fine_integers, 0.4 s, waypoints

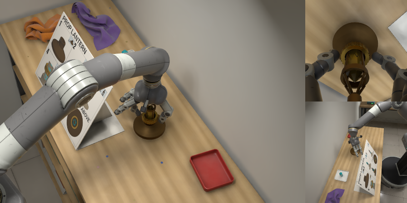R 699 2 71, 0 0 -100, -50 87 1, 66, tips 0 -46 176, 30 112 167, 0 43 178, -30 115 165. Camera -29 -766 1414, 45 46 -77, 75 -66 4
69915,175,7104,8099,-30338,-75,6585,0,-4616,17601,3034,11238,16684,0,4299,17778,-3034,11464,16511

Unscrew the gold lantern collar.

70009,123,7117,-5252,-30958,18,6750,0,-4689,17603,3034,12406,15701,0,4339,17782,-3034,12363,15786
